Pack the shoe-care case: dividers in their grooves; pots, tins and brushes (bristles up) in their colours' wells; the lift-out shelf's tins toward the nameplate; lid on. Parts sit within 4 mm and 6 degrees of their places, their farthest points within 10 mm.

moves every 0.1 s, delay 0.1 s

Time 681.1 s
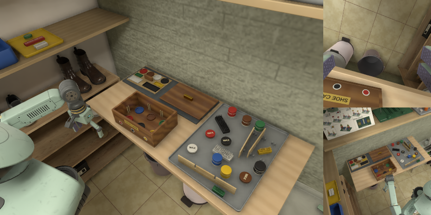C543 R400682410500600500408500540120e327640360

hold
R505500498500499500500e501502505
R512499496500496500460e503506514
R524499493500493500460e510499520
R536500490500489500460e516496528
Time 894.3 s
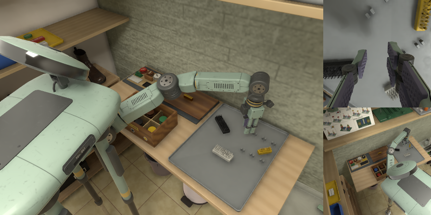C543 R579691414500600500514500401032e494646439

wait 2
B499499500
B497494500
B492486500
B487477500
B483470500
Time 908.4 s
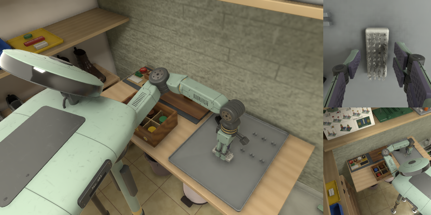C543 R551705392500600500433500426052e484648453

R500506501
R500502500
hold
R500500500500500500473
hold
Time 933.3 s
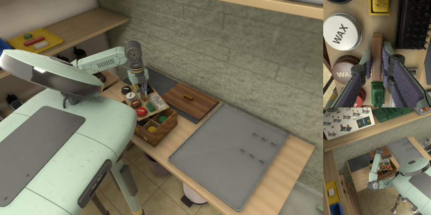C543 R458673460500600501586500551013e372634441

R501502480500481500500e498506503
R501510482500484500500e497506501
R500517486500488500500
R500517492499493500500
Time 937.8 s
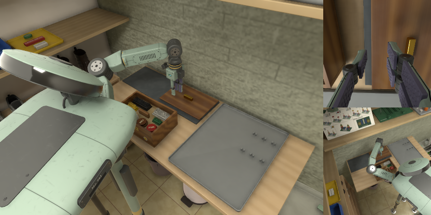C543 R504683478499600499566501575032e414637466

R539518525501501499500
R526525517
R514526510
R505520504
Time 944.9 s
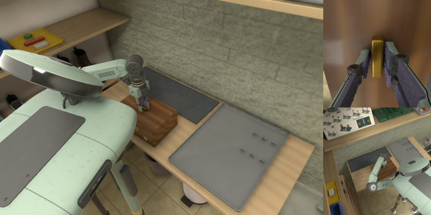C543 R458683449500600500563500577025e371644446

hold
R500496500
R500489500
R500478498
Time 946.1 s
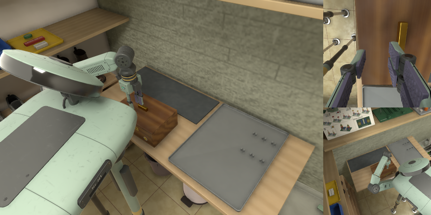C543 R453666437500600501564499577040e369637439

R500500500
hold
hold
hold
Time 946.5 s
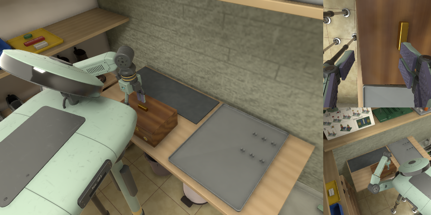C543 R453666437500600500564500577070e368637439

hold
hold
hold
hold
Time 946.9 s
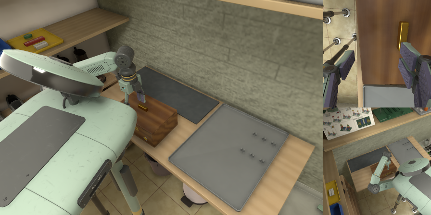C543 R453666437500600500564500577070e368637439

hold
hold
hold
hold
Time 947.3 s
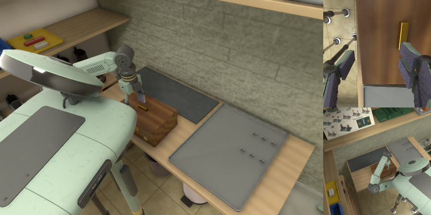C543 R453666437500600500564500577070e368637439

done
